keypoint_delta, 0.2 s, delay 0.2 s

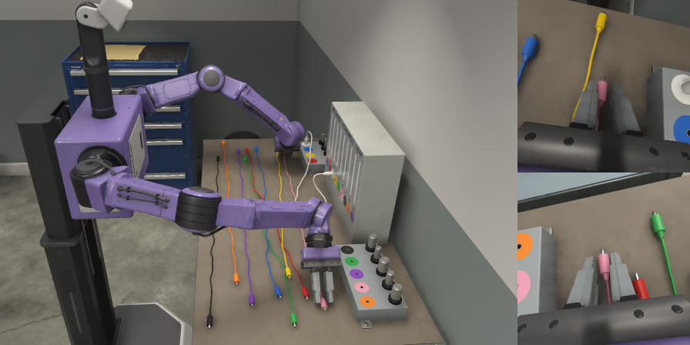R 175 815 809, 6 70 -71, -100 0 -7, 20. L 117 815 1602, -5 71 71, 100 0 8, 19. Base. Camera 1684, 1 50 87, 100 -2 0

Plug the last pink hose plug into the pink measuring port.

R500491500480504502520504505 L500494497482500498520500501 B500500500
